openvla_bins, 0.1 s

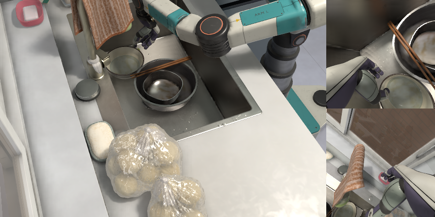R -177 -420 1086, 2 59 81, -94 29 -20, 93, tips 15 -10 122, 21 103 119, 4 105 123, -13 105 119, -28 101 98. L -85 -241 1476, -53 67 53, -66 6 -74, 39, tips 15 -20 122, 21 -74 123, 4 -74 123, -12 -75 120, -28 -76 107. Camera 1145, -1 -59 -81

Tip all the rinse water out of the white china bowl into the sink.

129 128 128 128 128 128 255 128 128 128 128 128 128 128 128 128 128 128 128 128 128 128 127 135 136 128 128 128 100 127 130 128 128 128 128 128 126 128 128 128 128 129 129 127
